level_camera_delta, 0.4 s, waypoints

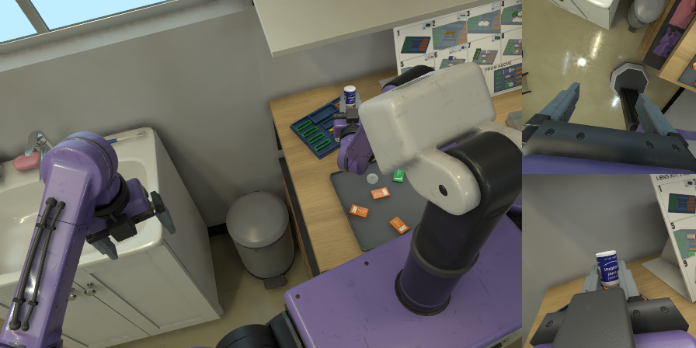R 126 899 851, 6 3 100, 100 0 -6, 31. L -295 623 321, 0 100 0, 92 0 40, 94. Base. Camera 1827, -12 82 56, 99 14 0

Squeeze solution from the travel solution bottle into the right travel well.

R500500500500500500470 L500500500 B500500500
